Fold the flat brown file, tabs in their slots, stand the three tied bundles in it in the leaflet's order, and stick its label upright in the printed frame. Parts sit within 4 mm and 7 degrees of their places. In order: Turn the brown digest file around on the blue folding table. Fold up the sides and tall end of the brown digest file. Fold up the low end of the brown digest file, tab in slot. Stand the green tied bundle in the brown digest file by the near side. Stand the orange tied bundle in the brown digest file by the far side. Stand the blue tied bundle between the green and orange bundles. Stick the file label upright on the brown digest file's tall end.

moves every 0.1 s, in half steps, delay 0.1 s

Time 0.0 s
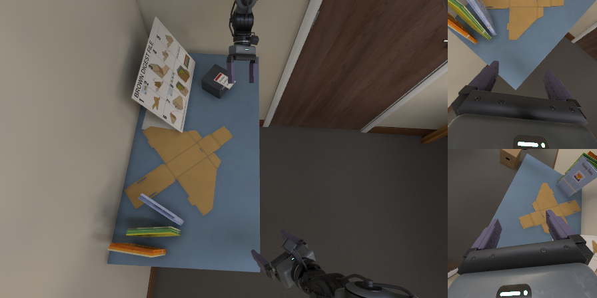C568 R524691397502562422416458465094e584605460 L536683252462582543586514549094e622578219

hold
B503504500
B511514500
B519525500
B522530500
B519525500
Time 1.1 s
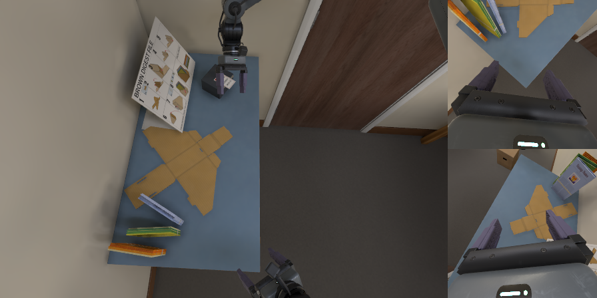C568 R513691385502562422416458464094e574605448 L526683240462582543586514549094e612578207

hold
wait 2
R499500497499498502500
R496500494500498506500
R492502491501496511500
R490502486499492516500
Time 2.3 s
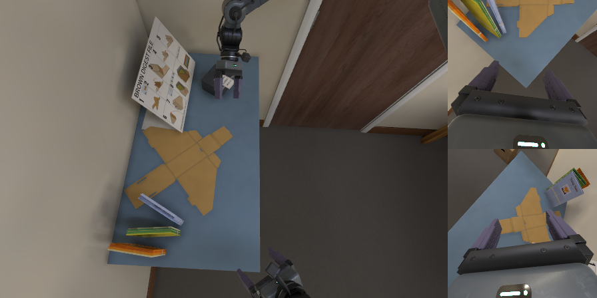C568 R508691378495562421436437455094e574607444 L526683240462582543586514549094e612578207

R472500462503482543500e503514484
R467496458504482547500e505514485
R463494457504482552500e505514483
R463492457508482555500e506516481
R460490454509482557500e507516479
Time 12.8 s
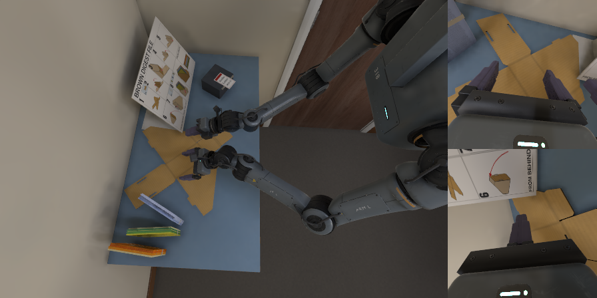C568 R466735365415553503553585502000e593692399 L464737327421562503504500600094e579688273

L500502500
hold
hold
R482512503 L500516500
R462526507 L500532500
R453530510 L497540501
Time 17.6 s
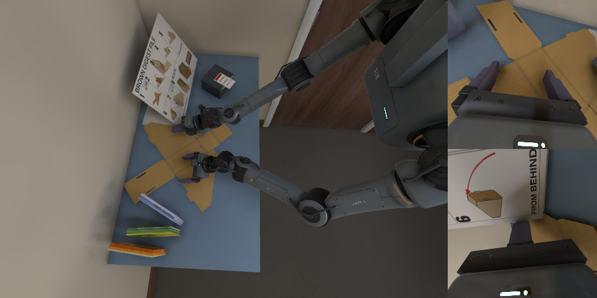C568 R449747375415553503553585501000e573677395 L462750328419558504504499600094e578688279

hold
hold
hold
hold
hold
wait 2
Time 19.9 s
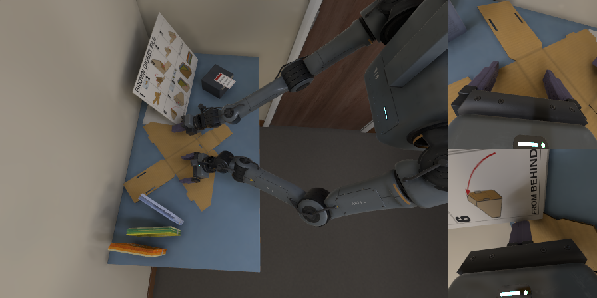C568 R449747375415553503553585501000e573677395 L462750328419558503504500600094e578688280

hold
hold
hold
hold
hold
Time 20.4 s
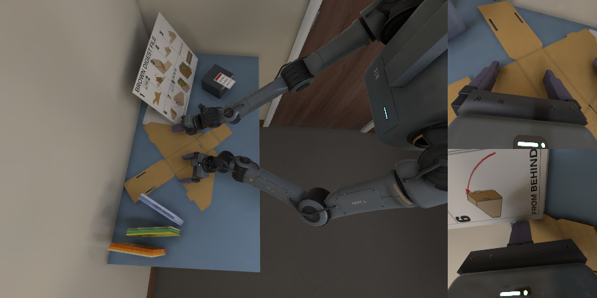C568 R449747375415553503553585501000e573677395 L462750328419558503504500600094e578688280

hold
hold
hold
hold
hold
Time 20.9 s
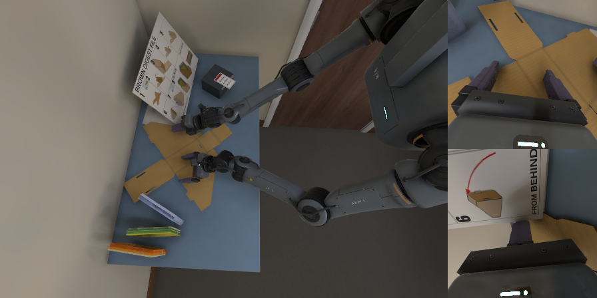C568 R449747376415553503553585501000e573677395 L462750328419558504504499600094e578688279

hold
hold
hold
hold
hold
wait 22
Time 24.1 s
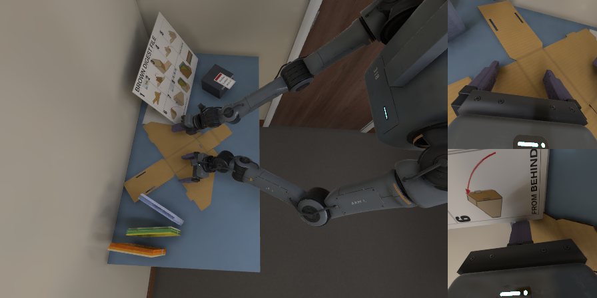C568 R449747376415553503553585501000e573677395 L462750328419558503504500600094e578688280

hold
hold
hold
hold
hold
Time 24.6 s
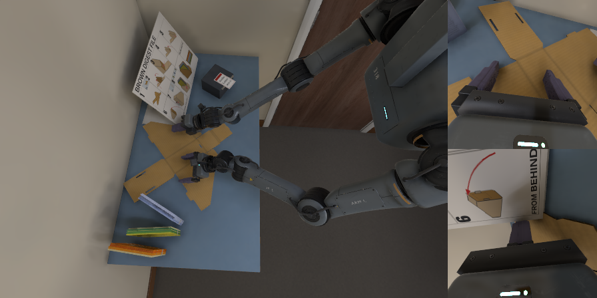C568 R449747376415553503553585501000e573677395 L461750328419559503504500600094e578688280

hold
hold
hold
hold
hold
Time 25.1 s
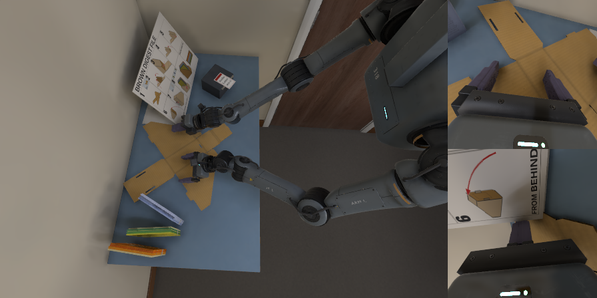C568 R449747376415553503553585501000e573677395 L461750328419559503504500600094e578688280

hold
hold
hold
hold
hold
hold
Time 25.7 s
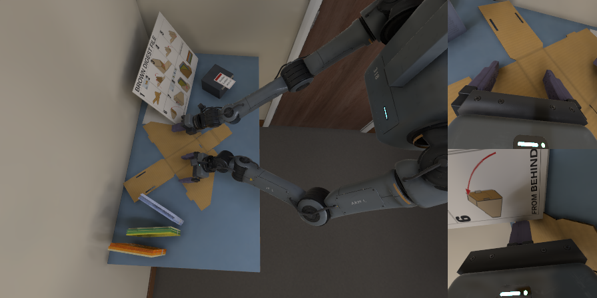C568 R449747376415553503553585501000e573677395 L462750328419558503504499600094e578688280

R507504504 L513524498
R507504498 L512510495
R508504496 L504498495
R504502495 L496486501499502496500
R499500497 L486486517
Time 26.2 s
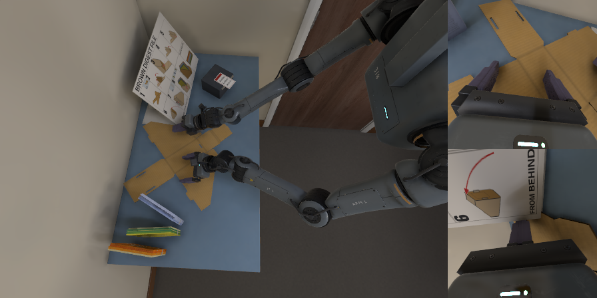C568 R450748376415553504553585501000e572676394 L463749328421561503504500600094e577687278

L480494536500502500500
L478500554
L480500561e477484566
L483500553498502499500e481484559
L488502538
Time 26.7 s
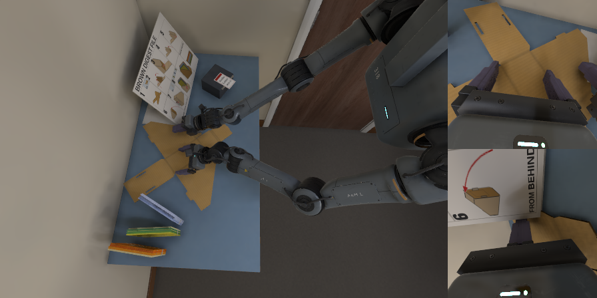C568 R449748375415553504553585501000e572675394 L457748341421562505506500600094e571683292

L493508517500500500500
L499516504
L504524501
L508530501
L516538497
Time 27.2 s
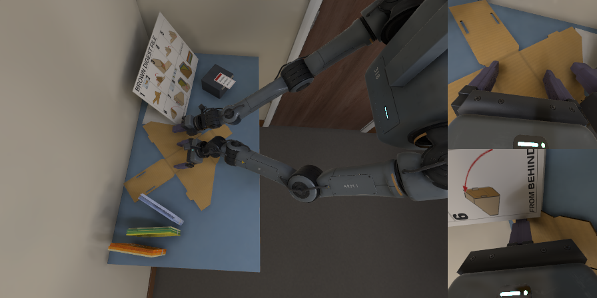C568 R449748375415553504553585501000e572675394 L455750344420560505506500600094e570682297

L523544493
L526546485
L525546481
L524546476
L524546472
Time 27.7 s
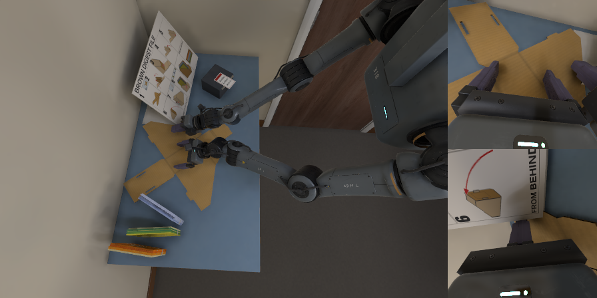C568 R448747375415553504553585501000e572675394 L456750342419558505506500600094e571683295

L521546469
L519546466
L521546467
L521546467
L521546469
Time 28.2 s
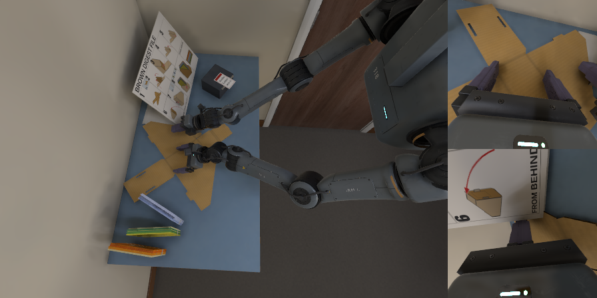C568 R448747375415553504553585501000e572675394 L455750337418558505506500600094e572684290

L519546473
R508504502 L521546480
R509504505 L522546484
R510504507
R510504507
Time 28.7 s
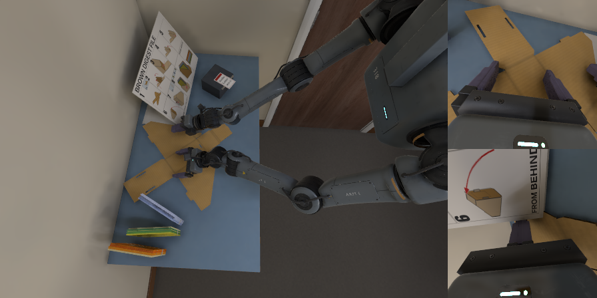C568 R448747376415553504553585501000e573676395 L455750333419558506506499600094e572684287

R510506509
R509506511
R510506516
R509506518
R511506518
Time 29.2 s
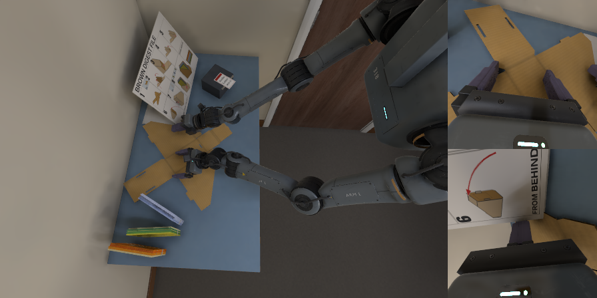C568 R449747376415552503552585501000e574678396 L455750333419558507507498600094e572684287

hold
R508508515
R508508513
hold
hold
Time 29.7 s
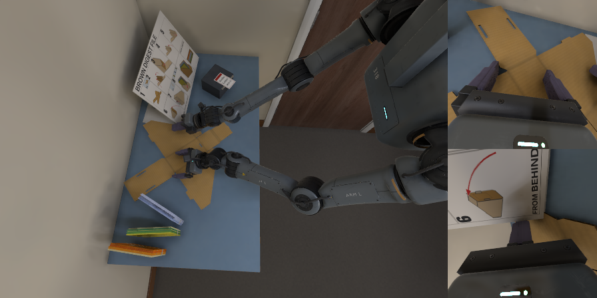C568 R449747377415552503553585501000e574678397 L455750333419558507507498600094e572684287

hold
hold
hold
R509506511
hold
hold
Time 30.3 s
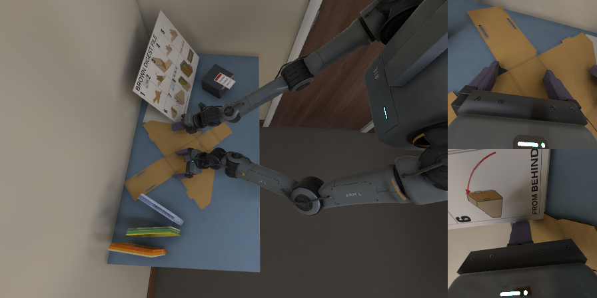C568 R449747377415553503553585501000e574678397 L455750333419558507507498600094e572684287

hold
hold
hold
hold
hold
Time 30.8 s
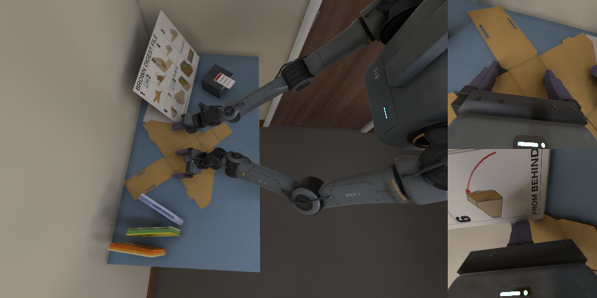C568 R449747377415553503553585501000e574678397 L455750333419558507506498600094e572684287

hold
hold
hold
hold
hold
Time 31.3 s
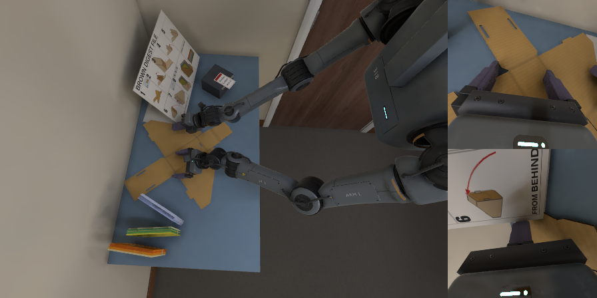C568 R449747378415553503553585501000e574678397 L455750333419558507506498600094e572684287

hold
hold
hold
hold
hold
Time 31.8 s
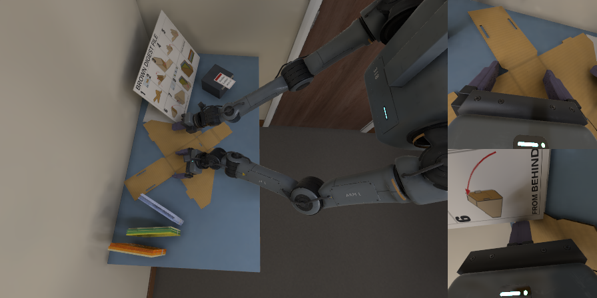C568 R449747378415553503553585501000e574678397 L455750333419558507506498600094e572684287

hold
hold
hold
hold
hold
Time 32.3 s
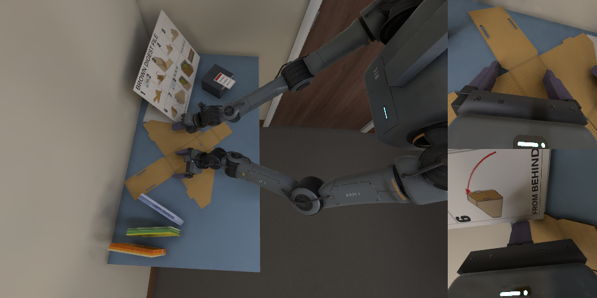C568 R449747378415553504553585501000e574678397 L455750333419558507506498600094e572684287

hold
hold
hold
hold
hold
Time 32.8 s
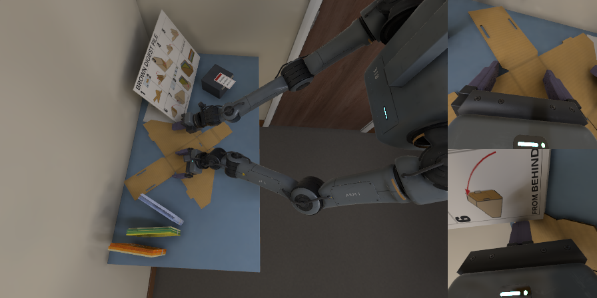C568 R449747378415553504553585501000e574678397 L455750333419558507506498600094e572684287

hold
hold
hold
hold
hold
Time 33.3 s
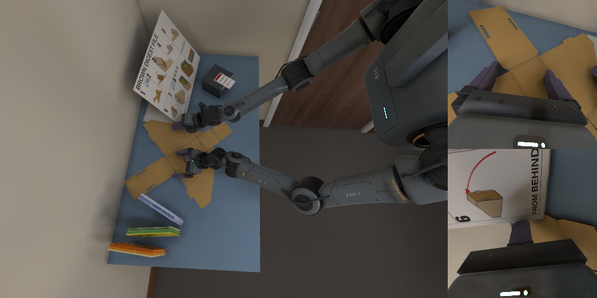C568 R449747378415553504553585501000e574678397 L455750333419558507506498600094e572684287

hold
hold
hold
hold
hold
hold
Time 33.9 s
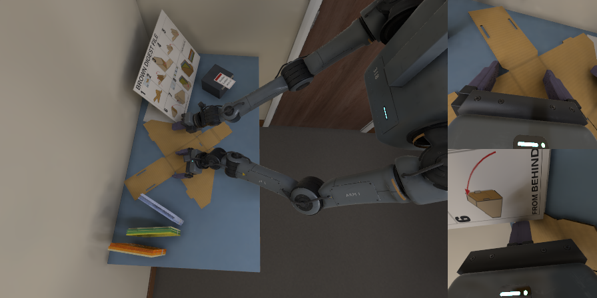C568 R449747378415553504553585501000e574678397 L455750333419558507506498600094e572684287

hold
hold
hold
hold
hold
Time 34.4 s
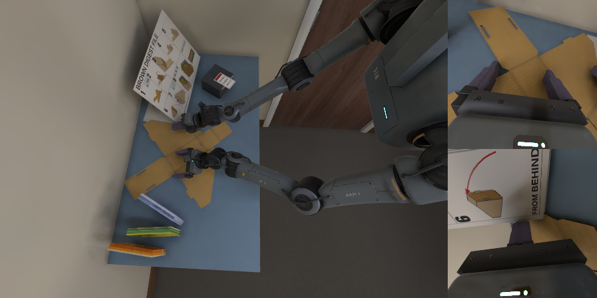C568 R449747378415553504553585501000e574678397 L455750333419558507506498600094e572684287

hold
hold
hold
hold
hold
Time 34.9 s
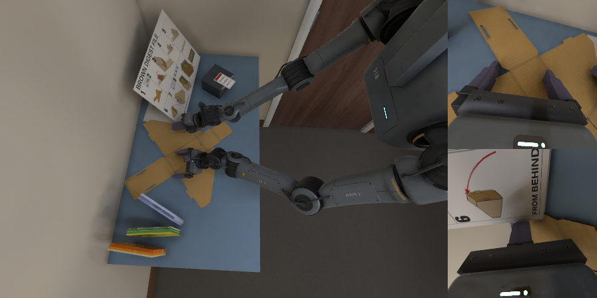C568 R449747378415553504553585501000e574678397 L455750333419558507506498600094e572684287

hold
hold
hold
hold
hold
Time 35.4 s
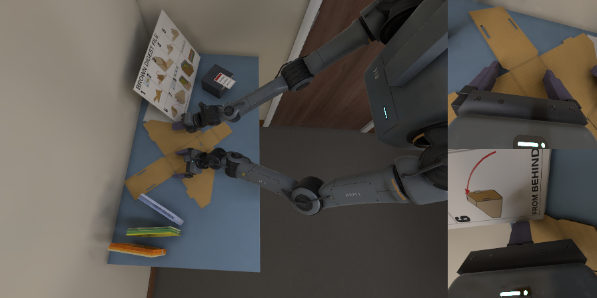C568 R449747378415553504553585501000e574678397 L455750333419558507506498600094e572684287

hold
hold
hold
hold
hold
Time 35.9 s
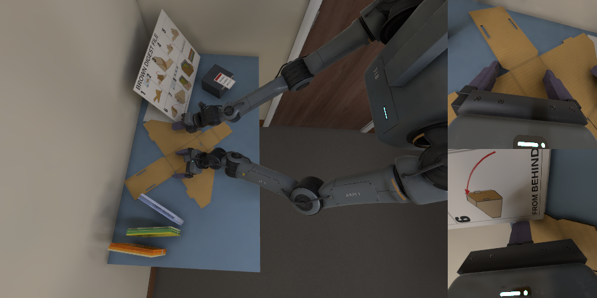C568 R449747378415553504553585501000e574678397 L455750333419558507506498600094e572684287

hold
hold
hold
hold
hold
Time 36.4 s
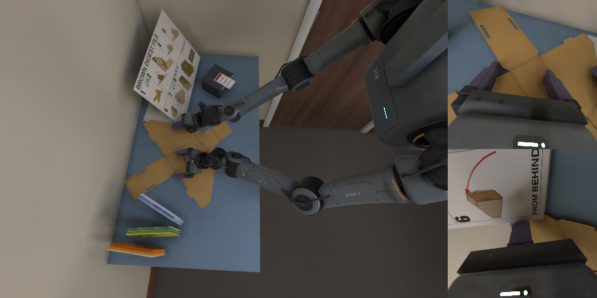C568 R449747378415553504553585501000e574678397 L455750333419558507506498600094e572684287

hold
hold
hold
hold
hold
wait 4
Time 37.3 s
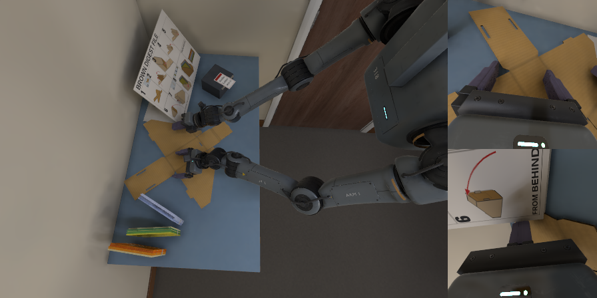C568 R449747378415553504553585501000e574678397 L455750333419558507506498600094e572684287

hold
hold
hold
hold
hold
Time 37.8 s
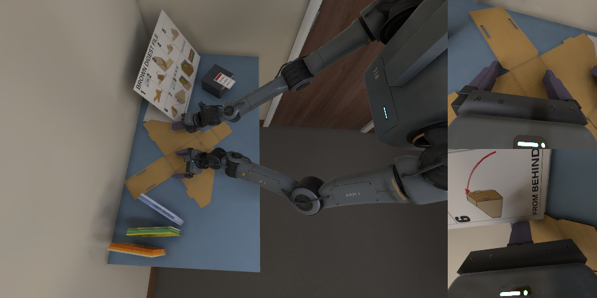C568 R449747378415553504553585501000e574678397 L455750333419558506506498600094e572684287

hold
hold
hold
hold
hold
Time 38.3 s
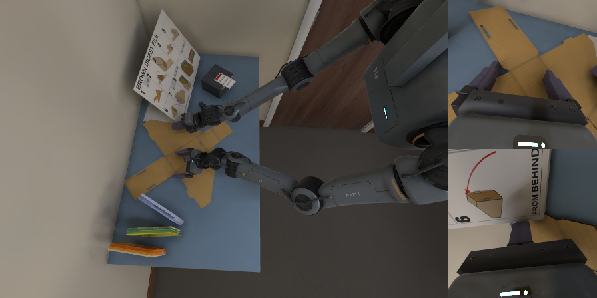C568 R449747378415553504553585501000e574678397 L455750333419558506506498600094e572684287

hold
hold
hold
hold
hold
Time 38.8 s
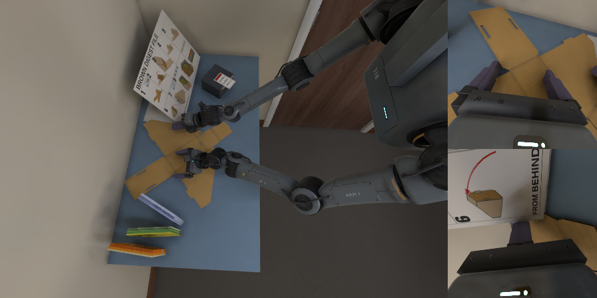C568 R449747378415553504553585501000e574678397 L455750333419558507506498600094e572684287

hold
hold
hold
hold
hold
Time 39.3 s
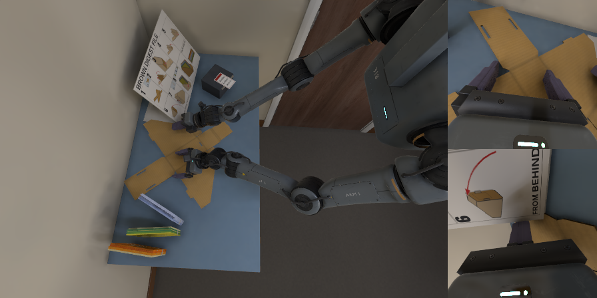C568 R449747378415553504553585501000e574678397 L455750333419558507506498600094e572684287

hold
hold
hold
hold
hold
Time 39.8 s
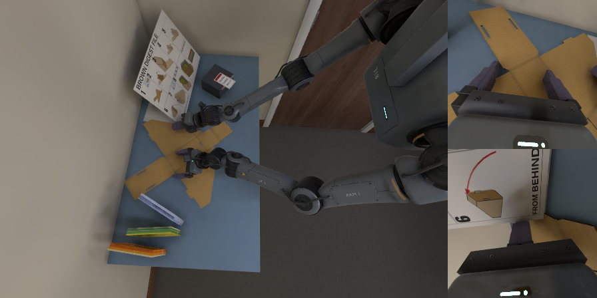C568 R449747378415553504553585501000e574678397 L455750333419558506506498600094e572684287

hold
hold
hold
hold
hold
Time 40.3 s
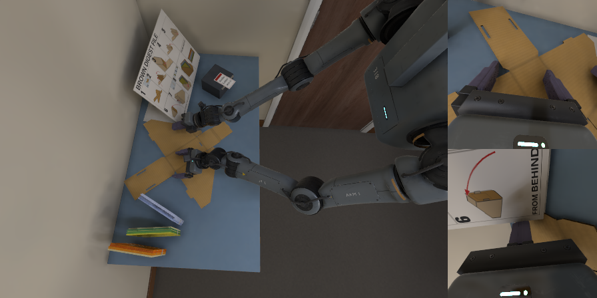C568 R449747378415553504553585501000e574678397 L455750333419558506506498600094e572684287

hold
hold
hold
hold
hold
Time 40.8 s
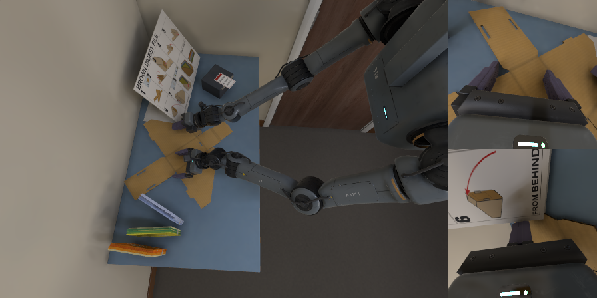C568 R449747378415553504553585501000e574678397 L455750333419558506506498600094e572684287

hold
hold
hold
hold
hold
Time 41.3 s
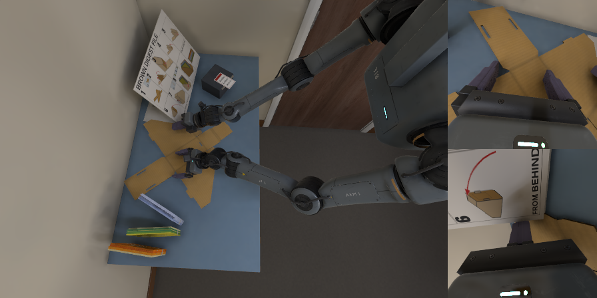C568 R449747378415553504553585501000e574678397 L455750333419558506506498600094e572684287

hold
hold
hold
hold
hold
hold
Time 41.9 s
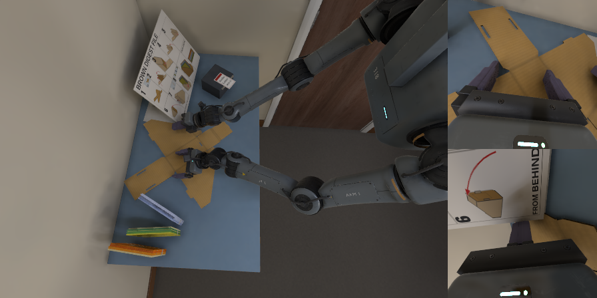C568 R449747378415553504553585501000e574678397 L455750333419558506506498600094e572684287

hold
hold
hold
hold
hold
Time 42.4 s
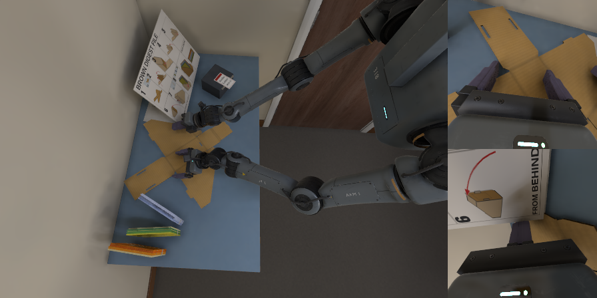C568 R449747378415553504553585501000e574678397 L455750333419558506506498600094e572684287

hold
hold
hold
hold
hold
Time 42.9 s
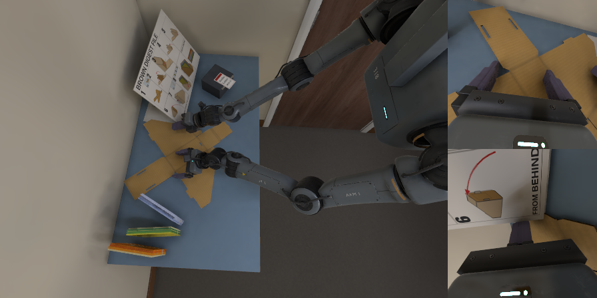C568 R449747378415553504553585501000e574678397 L455750333419558506506498600094e572684287

hold
hold
R509504497 L523534493
R509502492 L523522493
R508502488 L521508492
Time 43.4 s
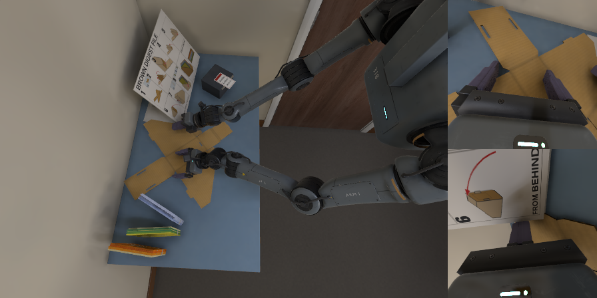C568 R449747378415553504553585501000e574678397 L456750333420559507506498600094e573685286

R506498487 L514494494
R505492491500498500500 L507478498
R508488496500496500500 L504464499497498497500e506502489
R516474497501490498500 L508456502499494497500
R525460495499484497500 L513454504499488496500
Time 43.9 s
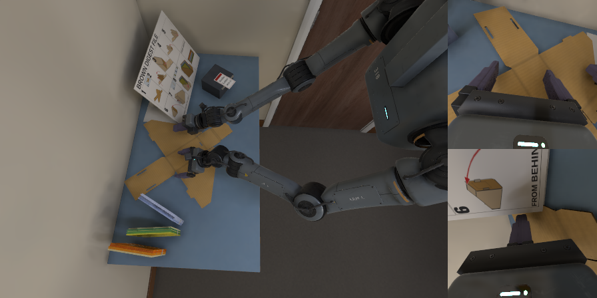C568 R451745375415553502553585502000e579683400 L458744332421562504505500600094e574685282

R526458498499480496500 L519454506500484494500
R520456498501476496500 L522454511500480494500
R511460497501474496500 L526456517501478492500
R506468500499474496500 L531458527501476490500
R504470501499472496500 L537460535501474490500
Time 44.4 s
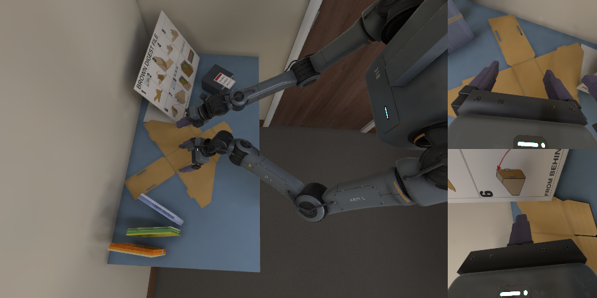C568 R457733374419556484555582514000e586689413 L465731335426567491488500599094e573685284

R503472503502468494500 L543460543501474490500
R504472506502466494500e483488526 L548466547501474490500
R504474506502466494500 L548470547502476492500
R505478504502466494500 L545478544502480492500
R505478504502468494500 L541484543502482492500
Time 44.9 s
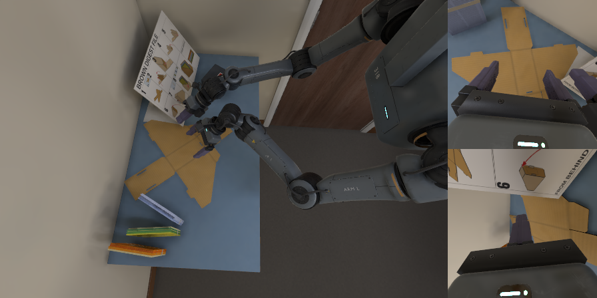C568 R458726375430561463552579532000e581685420 L477721347436573477465500594094e567680293

R504480506502470494500 L539488542503482490500
R504484506501474496500 L540490540503482490500
R503486503501478498500 L542492541503482490500
R501490503501484496500 L540492540505482491500
R499494502501492498500 L536494537505484491500
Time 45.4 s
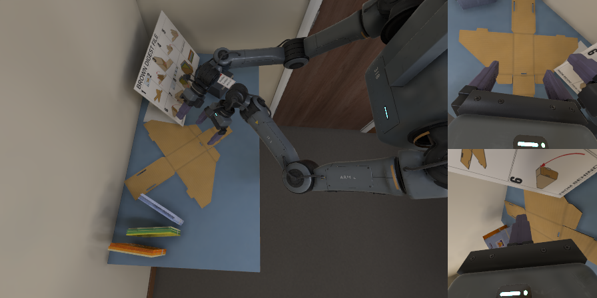C568 R459721376443564448545577546000e573677424 L489718358447579469450500587094e565675303

L531496533504486493500
L526498525504490495500
L519498519503492497500
R500500500 L510498509
hold
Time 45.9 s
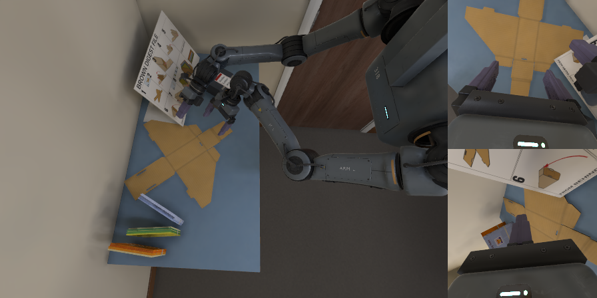C568 R459720377444564447544577547000e573677424 L496717366455583467441500581094e565674310

hold
hold
hold
R500504500 L500506500
R500516500e499516496 L500516500e500514506
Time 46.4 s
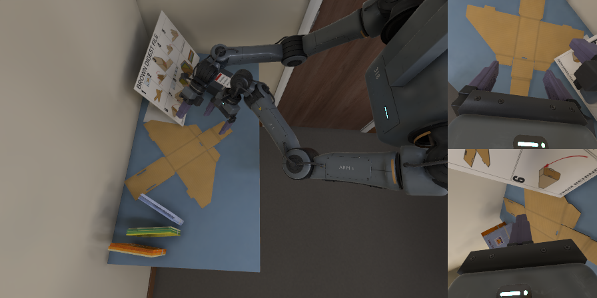C568 R459720377444564447544577547000e573677424 L496717366455583467441500581094e565674310

R501532498e499534496 L500532500e500530506
R503546499e500542500 L500544500e501542504
R500550500e500540500 L500550500e503544503
R499546502e498540499 L500546500e504542501
R500540500e500540500 L500542500e502540501
